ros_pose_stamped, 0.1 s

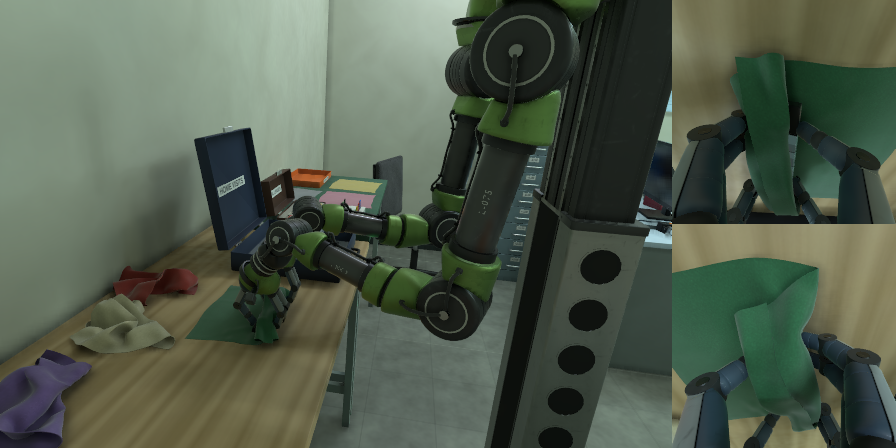R 514 -60 841, 1 13 -99, -100 -1 -1, 32, tips 0 -24 142, 12 24 145, -12 26 145. L 510 49 841, 0 -12 -99, 100 0 0, 30, tips 0 22 142, 12 -24 144, -12 -28 145. Base. Camera 219 847 1356, 15 -94 -31, -98 -18 5
right_pose: {position: {x: 0.5136, y: -0.0602, z: 0.8410}, orientation: {x: -0.708, y: 0.703, z: 0.042, w: 0.047}}
right_gripper: {position: 0.0324}
right_thumb: {thumb_x: 0.0000, thumb_y: -0.0243, thumb_z: 0.1421}
right_index: {index_x: 0.0115, index_y: 0.0240, index_z: 0.1445}
right_middle: {middle_x: -0.0115, middle_y: 0.0264, middle_z: 0.1450}
left_pose: {position: {x: 0.5097, y: 0.0486, z: 0.8410}, orientation: {x: 0.706, y: 0.706, z: -0.043, w: 0.044}}
left_gripper: {position: 0.0304}
left_thumb: {thumb_x: 0.0000, thumb_y: 0.0216, thumb_z: 0.1417}
left_index: {index_x: 0.0115, index_y: -0.0235, index_z: 0.1442}
left_middle: {middle_x: -0.0115, middle_y: -0.0284, middle_z: 0.1453}
base: {forward: 0.0000, left: 0.0000, turn_left: 0.000}

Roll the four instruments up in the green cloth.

right_pose: {position: {x: 0.5101, y: -0.0607, z: 0.8375}, orientation: {x: -0.707, y: 0.704, z: 0.042, w: 0.046}}
right_gripper: {position: 0.0074}
right_thumb: {thumb_x: 0.0000, thumb_y: -0.0045, thumb_z: 0.1362}
right_index: {index_x: 0.0115, index_y: 0.0085, index_z: 0.1405}
right_middle: {middle_x: -0.0115, middle_y: 0.0076, middle_z: 0.1406}
left_pose: {position: {x: 0.5078, y: 0.0489, z: 0.8387}, orientation: {x: 0.705, y: 0.707, z: -0.043, w: 0.043}}
left_gripper: {position: 0.0026}
left_thumb: {thumb_x: 0.0000, thumb_y: 0.0046, thumb_z: 0.1367}
left_index: {index_x: 0.0115, index_y: -0.0105, index_z: 0.1412}
left_middle: {middle_x: -0.0115, middle_y: -0.0094, middle_z: 0.1413}
base: {forward: -0.0001, left: -0.0001, turn_left: 0.000}
